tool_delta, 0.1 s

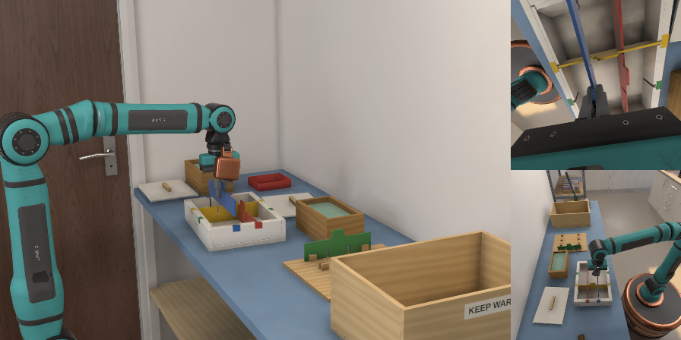R -116 587 1998, 1 100 -3, 95 0 31, 4. Base. Camera 703, -1 25 97, 100 3 0

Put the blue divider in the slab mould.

R501500514500500500497 B500500500
